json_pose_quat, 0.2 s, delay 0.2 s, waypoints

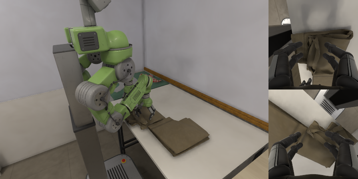R 265 -106 104, 0 4 -100, -62 79 3, 66, tips 18 -41 147, 18 41 146, -18 40 146, -18 -41 146. L 265 103 105, 2 -5 -100, 100 0 2, 60, tips 18 38 147, 18 -38 147, -18 -38 147, -18 38 147. Base. Camera -130 -769 684, 40 80 -44, 88 -47 -6
{"right": {"position": [0.265, -0.106, 0.104], "rotation": [0.009, -0.326, 0.945, 0.019], "gripper": 0.066, "thumb": [0.018, -0.041, 0.147], "index": [0.018, 0.041, 0.146], "middle": [-0.018, 0.040, 0.146], "ring": [-0.018, -0.041, 0.146]}, "left": {"position": [0.265, 0.103, 0.105], "rotation": [0.023, 0.708, 0.706, -0.012], "gripper": 0.060, "thumb": [0.018, 0.038, 0.147], "index": [0.018, -0.038, 0.147], "middle": [-0.018, -0.038, 0.147], "ring": [-0.018, 0.038, 0.147]}, "base": [0.000, 0.000, 0.000]}

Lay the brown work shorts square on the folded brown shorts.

{"right": {"position": [0.288, -0.108, 0.104], "rotation": [0.001, -0.182, 0.983, 0.026], "index": [0.018, 0.040, 0.146], "middle": [-0.018, 0.041, 0.146]}, "left": {"position": [0.285, 0.105, 0.106], "rotation": [0.023, 0.709, 0.705, -0.006]}}
